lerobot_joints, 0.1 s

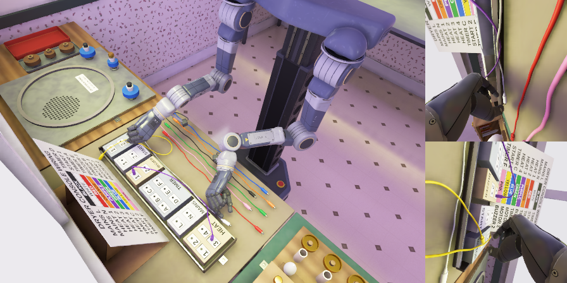R joints 3 12 -12 94 -22 -47 -40, 593 -227 87, 49 -65 -58, 80 60 0, 10, tips 15 29 125, 15 64 126, 7 43 74, -10 40 66, -21 39 59. L joints -1 10 -27 85 -55 -69 8, 527 215 32, 17 80 -57, -98 19 -3, 11, tips 15 -29 125, 15 -65 126, 7 -44 75, -10 -40 66, -21 -39 59. Torso joints 575. Base. Camera 883 437 920, -47 -41 -78, -71 70 7
{"right_j1.pos": 2.5, "right_j2.pos": 12.3, "right_j3.pos": -12.0, "right_j4.pos": 93.8, "right_j5.pos": -22.1, "right_j6.pos": -47.3, "right_j7.pos": -40.1, "right_grip.pos": 10, "right_thumb_x.pos": 15.0, "right_thumb_y.pos": 28.6, "right_thumb_z.pos": 124.7, "right_index_x.pos": 15.4, "right_index_y.pos": 64.2, "right_index_z.pos": 125.6, "right_middle_x.pos": 6.6, "right_middle_y.pos": 43.2, "right_middle_z.pos": 74.0, "right_ring_x.pos": -9.7, "right_ring_y.pos": 40.2, "right_ring_z.pos": 65.9, "right_little_x.pos": -21.0, "right_little_y.pos": 39.2, "right_little_z.pos": 59.4, "left_j1.pos": -0.6, "left_j2.pos": 10.4, "left_j3.pos": -27.1, "left_j4.pos": 85.2, "left_j5.pos": -55.2, "left_j6.pos": -68.6, "left_j7.pos": 8.1, "left_grip.pos": 11, "left_thumb_x.pos": 14.6, "left_thumb_y.pos": -28.6, "left_thumb_z.pos": 124.6, "left_index_x.pos": 14.9, "left_index_y.pos": -64.8, "left_index_z.pos": 126.0, "left_middle_x.pos": 6.6, "left_middle_y.pos": -43.8, "left_middle_z.pos": 74.6, "left_ring_x.pos": -9.6, "left_ring_y.pos": -40.2, "left_ring_z.pos": 65.7, "left_little_x.pos": -21.3, "left_little_y.pos": -39.4, "left_little_z.pos": 59.2, "t1.pos": 574.9, "forward.pos": 0.0, "left.pos": 0.0, "turn_left.pos": 0.0}

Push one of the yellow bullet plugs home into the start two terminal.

{"right_j1.pos": 2.5, "right_j2.pos": 11.9, "right_j3.pos": -11.9, "right_j4.pos": 92.9, "right_j5.pos": -22.6, "right_j6.pos": -46.1, "right_j7.pos": -39.4, "right_grip.pos": 9, "right_thumb_x.pos": 15.0, "right_thumb_y.pos": 30.6, "right_thumb_z.pos": 124.7, "right_index_x.pos": 15.0, "right_index_y.pos": 63.8, "right_index_z.pos": 125.4, "right_middle_x.pos": 6.5, "right_middle_y.pos": 43.6, "right_middle_z.pos": 73.9, "right_ring_x.pos": -9.8, "right_ring_y.pos": 40.3, "right_ring_z.pos": 65.5, "right_little_x.pos": -20.7, "right_little_y.pos": 39.2, "right_little_z.pos": 59.4, "left_j1.pos": -0.6, "left_j2.pos": 10.4, "left_j3.pos": -27.1, "left_j4.pos": 85.2, "left_j5.pos": -55.2, "left_j6.pos": -68.6, "left_j7.pos": 8.1, "left_grip.pos": 11, "left_thumb_x.pos": 14.3, "left_thumb_y.pos": -28.3, "left_thumb_z.pos": 124.4, "left_index_x.pos": 14.5, "left_index_y.pos": -64.6, "left_index_z.pos": 125.9, "left_middle_x.pos": 6.5, "left_middle_y.pos": -43.8, "left_middle_z.pos": 74.7, "left_ring_x.pos": -9.6, "left_ring_y.pos": -40.4, "left_ring_z.pos": 65.7, "left_little_x.pos": -20.7, "left_little_y.pos": -39.6, "left_little_z.pos": 59.4, "t1.pos": 574.9, "forward.pos": 0.0, "left.pos": 0.1, "turn_left.pos": 0.0}
